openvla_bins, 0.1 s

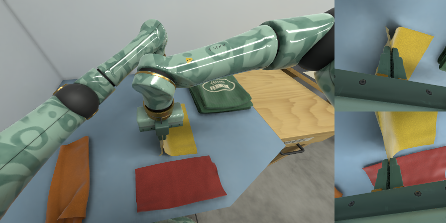R -16 76 388, 2 65 76, 99 -13 9, 3. L -39 -94 540, 1 67 74, 99 -12 9, 3. Base. Head 0 49. Camera 1289, 0 -66 -75

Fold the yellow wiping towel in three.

128 128 128 128 128 128 11 128 128 128 128 128 128 13 128 128 128 128 128
